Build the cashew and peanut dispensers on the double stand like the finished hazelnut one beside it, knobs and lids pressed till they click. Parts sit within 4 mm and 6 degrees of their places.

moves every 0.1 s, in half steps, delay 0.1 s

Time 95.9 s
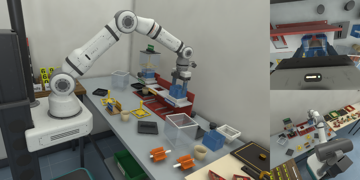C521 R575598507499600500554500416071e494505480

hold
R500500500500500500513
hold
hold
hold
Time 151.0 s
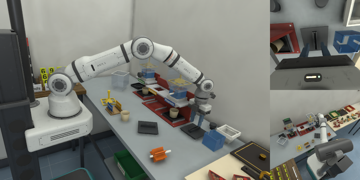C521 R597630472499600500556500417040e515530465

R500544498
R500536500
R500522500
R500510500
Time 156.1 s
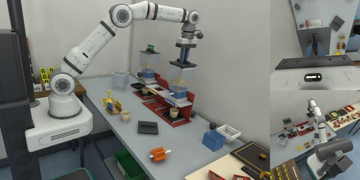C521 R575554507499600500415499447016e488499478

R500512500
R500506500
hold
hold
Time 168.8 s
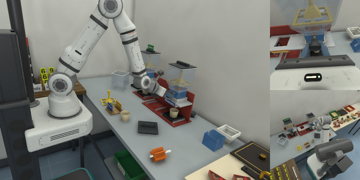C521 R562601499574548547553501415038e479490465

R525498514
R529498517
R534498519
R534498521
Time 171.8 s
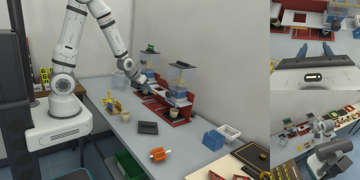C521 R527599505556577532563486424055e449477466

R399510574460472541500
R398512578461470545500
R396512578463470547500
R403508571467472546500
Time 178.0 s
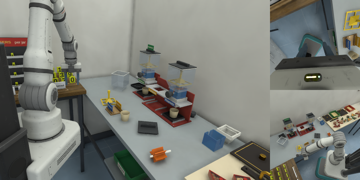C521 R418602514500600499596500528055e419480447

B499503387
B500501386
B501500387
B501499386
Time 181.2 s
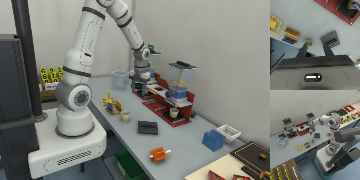C521 R516602497499600499590501456055e471480448

R492508491
R514510475
R542508458500500500540
R570504446500500500540
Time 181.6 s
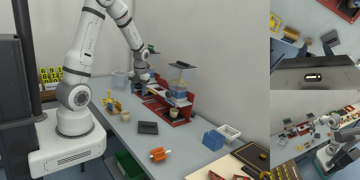C521 R516604495499600499590501456055e471480447

R589500438500500500540
R601500438500500500540
R606502442500500498540
R608502445498500498536
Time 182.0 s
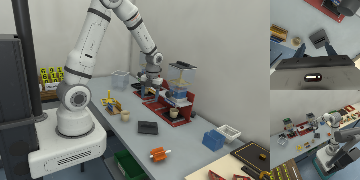C521 R534604483498600500590502456073e480481444

R611502451500502498500
R614504456504506497500
R615504462507512495500
R618504468511518492500
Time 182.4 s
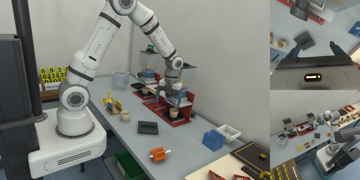C521 R558605472499600501589502454109e493486443

R619506472514522489500
R619508474514524487500
R622506477514524487500
R622508479514526487500
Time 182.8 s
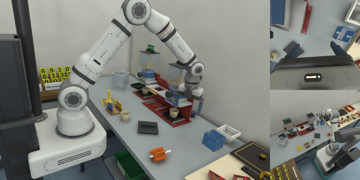C521 R583606466506599510581501441109e507494439

R623510481514526486500
R623512483513524484500
R623514485514524486500
R619518486512522486500
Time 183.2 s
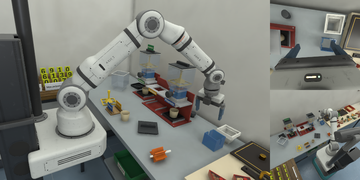C521 R610609461518597518569501427109e520505436

R609520488508520487500
R588524493507514491500
R564530495503508493500
R536528498
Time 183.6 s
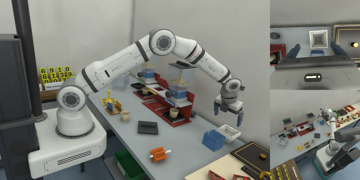C521 R633613458528594521558501419109e532520435

R512522502
R502510502
R500504502
hold
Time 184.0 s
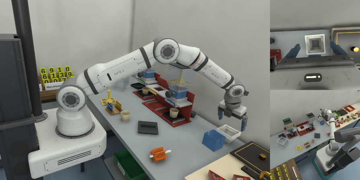C521 R638618458530593521557500418109e536526435

hold
R500514498
R498530498
R498546500
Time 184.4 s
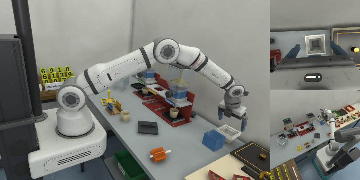C521 R638619458530593521557500418109e536526435

R500550500502500500500
R500542500
R500524498
R498510500
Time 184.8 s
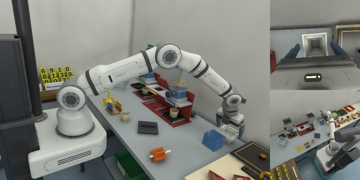C521 R638629458530593522557501418109e539531435

hold
hold
R500498500500500500460
R500498500500500500460
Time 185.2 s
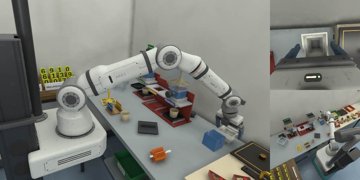C521 R637631458530593522557501418109e539531435

R500500500500500500460
R500500500500500500460
R500498500500500500460
R498498498500500500460
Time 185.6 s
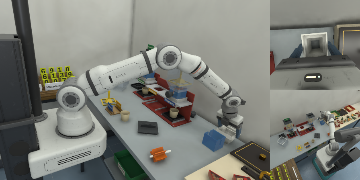C521 R638631458530593522557501418086e539532435

R498498500500500500490
R500498500500500500490
R500500500500500500490
hold
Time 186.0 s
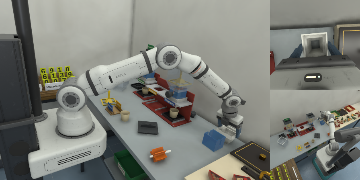C521 R637630458530593522557501418085e539531435

hold
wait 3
R500476500
R500452502
R497426505
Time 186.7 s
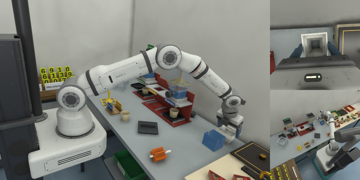C521 R637629458530593522557501418085e538530435

R495408507
R494390513
R491380520
R487378531
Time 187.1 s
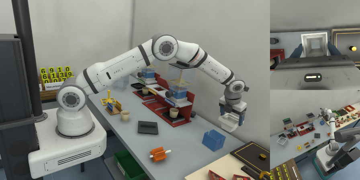C521 R637610460530593522557501418085e533521435

R483380541
R476386553
R473392557
R469398566
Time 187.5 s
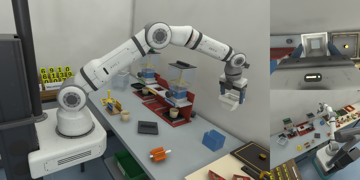C521 R633584468530593522557501418085e526512438

R464402573
R459410580
R453418583500502500500
R448426588
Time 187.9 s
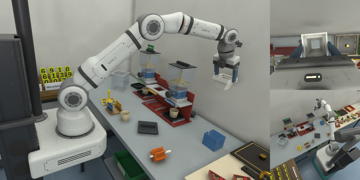C521 R625563484530593521557501418085e519506444

R444432591
R438438592
R432446591
R426452590500502500500
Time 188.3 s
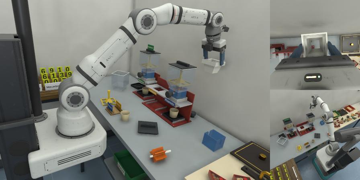C521 R613548503530593521556500417085e511501452

R419458587
R410466582
R404474577
R398486570
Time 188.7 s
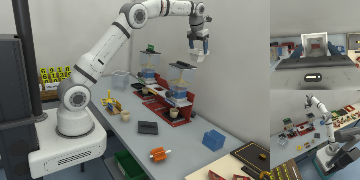C521 R596539522531593520555500416085e501497459

R395504564500502502500
R396530554
R400554545
R414580533502500500500
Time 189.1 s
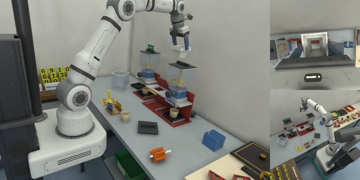C521 R573540536531593520554500416085e488490461

R431598524
R450610517
R462616513500502502500
R475618506
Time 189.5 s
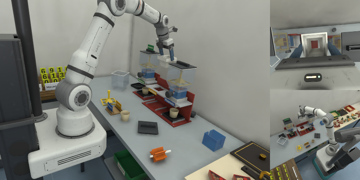C521 R558560542531593520554500416085e481487461

R482614503
R490598502
R496578501
R498554500
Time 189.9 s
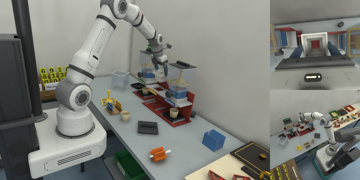C521 R553585543531593520553500415085e483490466

R500534498
R500514498
R500504498
hold
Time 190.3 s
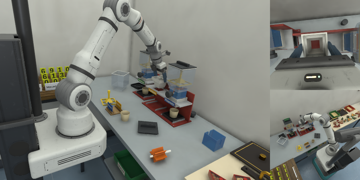C521 R553593543531593520553501415085e485492468

hold
R500512502
R500526502
R500534502
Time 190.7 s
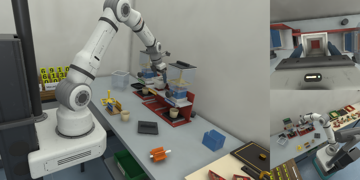C521 R553595543531593520553501415085e485493469

R500534500500500498500
R500530500
R500526500
R500524500
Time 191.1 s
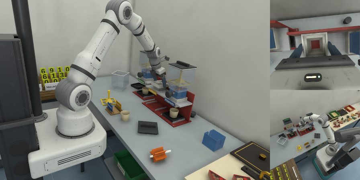C521 R554603543532593520553500415085e487495471

R498524498
R498522498
R500516500
R500508500
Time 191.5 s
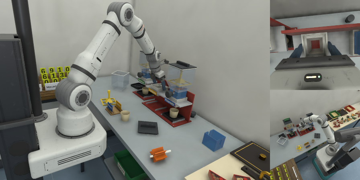C521 R553608543532593520553500415085e489497473

hold
hold
R500502500498500500513
hold
R500502500500500500500
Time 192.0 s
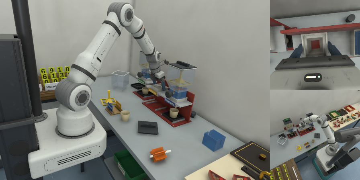C521 R553608543531593520553500415085e489497474

hold
hold
hold
hold
hold
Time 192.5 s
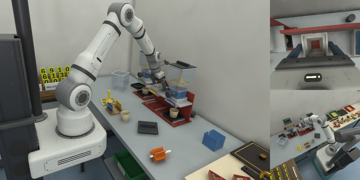C521 R553608543531593520553500415098e489498474

R500480500
R500460500
R502432498500506500500
R501412496498512502497
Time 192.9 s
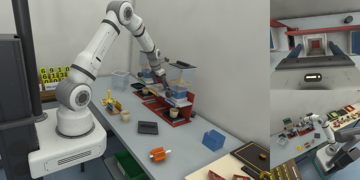C521 R553603543532593519552500415098e488496472

R501398494497520505500
R503392491497526507500
R506386489497534509500
R509382482496542511500
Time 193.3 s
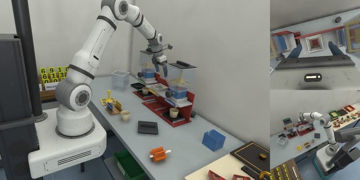C521 R554580542531594513538500407095e483491467

R514382475496546511500
R519382470498546511500
R526388459500546510500
R533398446500546512500
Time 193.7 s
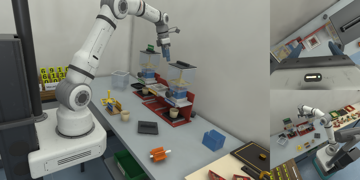C521 R557554536525597501504500400095e483490465

R545418432500546512500
R557442417502546512500
R566476408502546512500
R567504404502548512500
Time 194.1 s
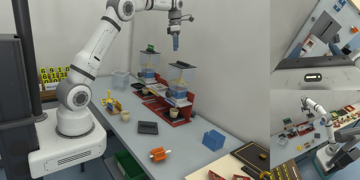C521 R568538521516599495470500405095e490491462

R567530404504548510500
R563546406506546509500
R560554411506546509500
R559562415507546507500
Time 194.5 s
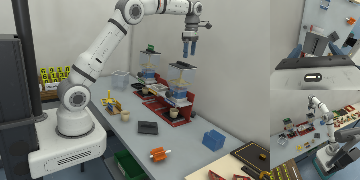C521 R582545500506600495438499421095e499494456

R557568417507542507500
R555568418507536505500
R555572418505526503500
R553572418502516502500
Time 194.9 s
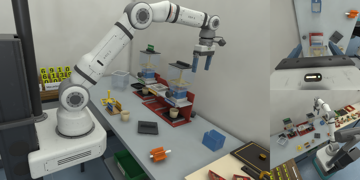C521 R595560482500600499418499443095e508497448

R551572416
R550574414
R547578415
R543580420
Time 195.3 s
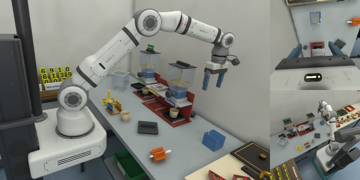C521 R606576464499600500415499447095e516502442

R534588427
R528598436
R520604452
R513606467
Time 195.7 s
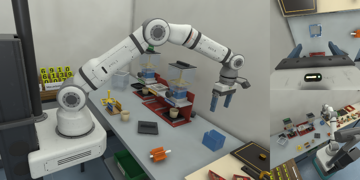C521 R613596449499600500415499447095e525510436

R505594483
R501576492
R500552498
R500532500
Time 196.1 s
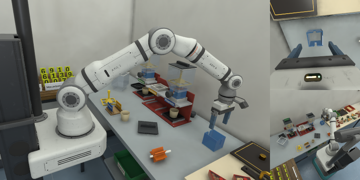C521 R614616445499600500415499447095e531517434

R500514500
hold
hold
R498510500
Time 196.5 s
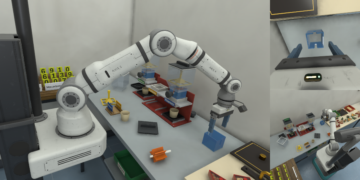C521 R614618445499600500415499447095e532519434

R498524500
R498542500
R500552498
R500550498
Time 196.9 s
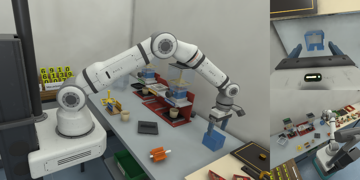C521 R614625445499600500415499447095e533521434

R500542500500502500500
R500528500
R498518500
hold
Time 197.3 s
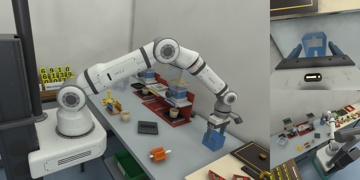C521 R614633445499600500415499448095e536525435

R500502500
hold
R500498500500500500460
R500498500500500500460
R500498500500500500460
